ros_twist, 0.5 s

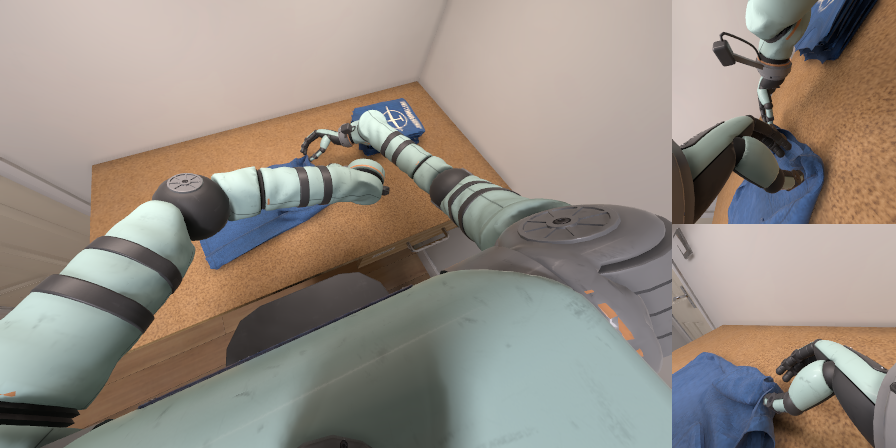R 566 -146 857, -23 82 -52, 97 22 -9, 28, tips 13 19 105, 18 60 106, 3 60 106. L 419 -164 868, 10 21 -97, -99 5 -9, 29, tips 12 -19 104, 18 -60 105, 3 -61 105. Base. Camera 93 -28 1395, 38 -18 -91, -38 -92 3

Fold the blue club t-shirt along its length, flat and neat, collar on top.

right_twist: {linear: {x: 0.000, y: -0.020, z: 0.022}, angular: {x: -0.15, y: -0.04, z: 0.01}}
right_gripper: {position: 0.031}
right_thumb: {thumb_x: 0.000, thumb_y: -0.002, thumb_z: 0.000}
right_index: {index_x: 0.000, index_y: 0.002, index_z: 0.000}
right_middle: {middle_x: 0.000, middle_y: 0.000, middle_z: 0.000}
left_twist: {linear: {x: 0.002, y: 0.010, z: 0.050}, angular: {x: -0.13, y: 0.00, z: 0.01}}
left_gripper: {position: 0.032}
left_thumb: {thumb_x: 0.001, thumb_y: 0.004, thumb_z: 0.000}
left_index: {index_x: 0.000, index_y: -0.003, index_z: 0.000}
left_middle: {middle_x: 0.001, middle_y: -0.003, middle_z: 0.000}
cmd_vel: {linear: {x: 0.000, y: 0.000}, angular: {z: 0.000}}
